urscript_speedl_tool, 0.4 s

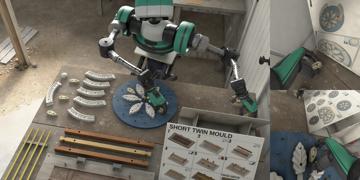R 149 1278 1039, -1 100 -1, 71 -1 -71, 54, tips 15 13 124, 24 84 125, 6 78 125, -10 43 56, -22 41 51. L 637 1291 993, 0 100 0, -82 0 58, 23, tips 16 -27 124, 24 -64 126, 6 -66 125, -10 -40 62, -21 -40 56. Base. Camera 1309, 1 73 68, 100 -1 0

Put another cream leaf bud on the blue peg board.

speedl(in_tool([0.000, 0.001, 0.001, 0.00, 0.00, 0.00]), a=5) # right
rq_move(151) # right
set_thumb([-0.002, -0.024, 0.003]) # right
set_index([0.001, 0.017, 0.001]) # right
set_middle([0.001, 0.003, -0.001]) # right
set_ring([0.000, 0.000, 0.000]) # right
set_little([0.000, 0.000, 0.000]) # right
speedl(in_tool([0.001, 0.002, -0.027, 0.00, 0.00, 0.01]), a=5) # left
rq_move(232) # left
set_thumb([0.000, 0.000, 0.000]) # left
set_index([0.000, 0.000, 0.000]) # left
set_middle([0.000, 0.000, 0.000]) # left
set_ring([0.000, -0.001, -0.008]) # left
set_little([-0.001, -0.001, -0.005]) # left
set_base([0.000, 0.000, 0.000])
